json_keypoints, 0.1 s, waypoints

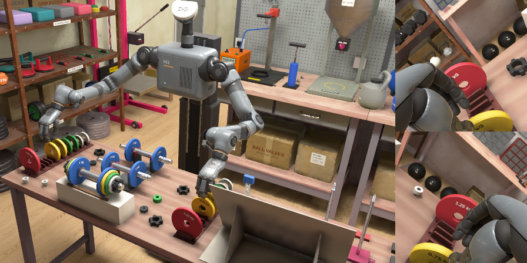R 628 -383 130, 11 0 -99, 99 3 11, 18, tips 17 30 123, 25 64 125, 6 64 124, -13 40 67. L 610 435 127, 12 -1 -99, -99 -2 -12, 17, tips 17 -30 123, 25 -64 125, 6 -64 125, -13 -40 67. Base. Camera 1702 997 972, -79 -44 -43, -50 86 5
{"right": {"points": [614.1, -383.4, 248.9, 609.1, -383.7, 127.5, 646.7, -382.7, 131.9], "thumb": [16.5, 29.6, 123.5], "index": [25.0, 63.9, 124.9], "middle": [5.6, 64.0, 124.3], "ring": [-13.1, 40.3, 66.6]}, "left": {"points": [595.3, 436.4, 246.5, 591.0, 435.0, 125.1, 628.1, 435.6, 129.5], "thumb": [16.9, -30.0, 123.4], "index": [25.0, -63.7, 124.9], "middle": [5.6, -64.2, 124.9], "ring": [-13.1, -40.1, 66.6]}, "base": [0.0, 0.0, 0.000]}

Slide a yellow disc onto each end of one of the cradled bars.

{"right": {"points": [615.3, -384.4, 248.8, 610.1, -384.7, 127.4, 648.0, -383.7, 131.7], "thumb": [16.6, 29.4, 123.5], "index": [24.7, 64.0, 124.9], "ring": [-13.2, 40.4, 66.3]}, "left": {"points": [596.4, 436.5, 246.3, 592.1, 435.1, 124.9, 629.4, 435.7, 129.4], "thumb": [16.9, -30.1, 123.4], "index": [24.7, -64.0, 123.9], "middle": [5.6, -64.6, 124.3], "ring": [-13.3, -39.8, 66.3]}}
